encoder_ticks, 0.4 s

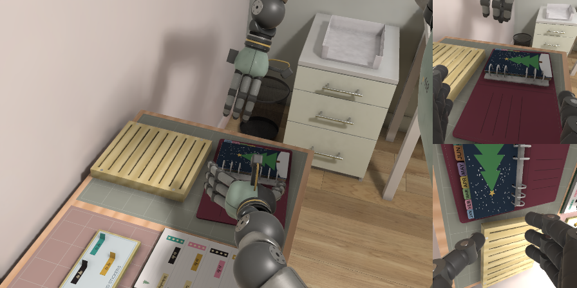R joints 94 74 -104 121 -55 8 44, 458 -247 129, 14 45 -88, -10 89 44, 48, tips 0 -33 145, 23 32 146, 0 32 147, -23 32 146. L joints 9 38 -35 122 -46 -10 122, 402 -40 103, 21 -90 -39, -98 -18 -11, 126, tips 0 75 145, 23 -74 147, 0 -74 147, -23 -73 147. Torso joints 737. Base. Camera 352 633 747, 13 -76 -63, -98 -21 6
3122,2893,860,3429,1421,2139,2545,48,0,-33,145,23,32,146,0,32,147,-23,32,146,2150,2483,1649,3442,1528,1938,3433,126,0,75,145,23,-74,147,0,-74,147,-23,-73,147,737,0,0,2048

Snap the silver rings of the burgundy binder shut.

3121,2892,859,3429,1420,2138,2547,48,0,-34,145,23,32,147,0,32,147,-23,33,146,2137,2484,1654,3442,1542,1950,3423,126,0,75,145,23,-74,147,0,-74,147,-23,-73,147,737,0,0,2048
